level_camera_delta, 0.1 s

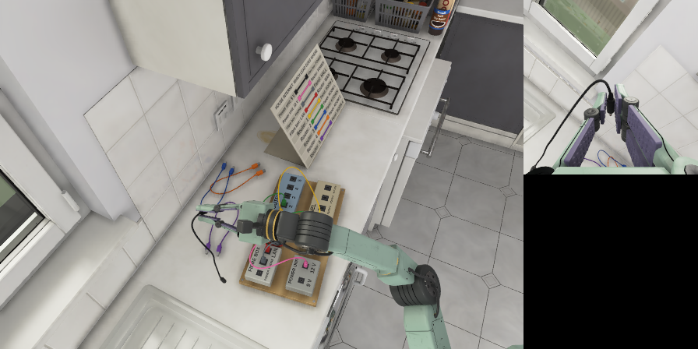R -164 734 468, -93 18 32, 14 -63 76, 11. Base. Camera 1197, -5 79 61, 100 6 0

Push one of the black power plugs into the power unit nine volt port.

R500503499501500501489 B500500500
